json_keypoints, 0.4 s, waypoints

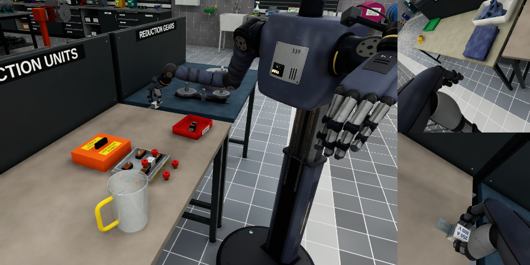R 245 -722 79, 1 0 -100, 34 -94 0, 23, tips 15 28 124, 23 65 126, 6 66 125, -10 40 61, -21 40 55. L 438 370 447, 0 0 -100, -100 0 0, 96, tips 15 12 123, 21 -106 124, 4 -106 125, -13 -107 122, -28 -104 102. Base. Camera 864 549 659, -51 -71 -48, -82 58 2
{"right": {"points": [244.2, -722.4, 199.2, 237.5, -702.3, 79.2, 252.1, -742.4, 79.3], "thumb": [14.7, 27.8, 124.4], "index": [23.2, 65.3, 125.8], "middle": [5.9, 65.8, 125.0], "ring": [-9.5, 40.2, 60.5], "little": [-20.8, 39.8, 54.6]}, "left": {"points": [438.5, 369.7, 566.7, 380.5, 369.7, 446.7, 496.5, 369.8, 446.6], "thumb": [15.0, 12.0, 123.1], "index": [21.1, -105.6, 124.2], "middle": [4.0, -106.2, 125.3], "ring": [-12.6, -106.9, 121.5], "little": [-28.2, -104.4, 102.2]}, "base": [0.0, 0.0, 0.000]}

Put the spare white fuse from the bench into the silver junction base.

{"right": {"points": [297.8, -655.4, 222.3, 293.8, -642.0, 102.3, 302.7, -668.6, 102.3], "thumb": [17.6, 49.9, 117.6], "index": [22.3, 54.2, 122.5], "middle": [5.6, 56.1, 121.1], "ring": [-9.5, 41.1, 57.5], "little": [-21.1, 40.6, 52.0]}, "left": {"points": [438.6, 371.2, 566.5, 380.6, 371.1, 446.5, 496.6, 371.2, 446.4]}}
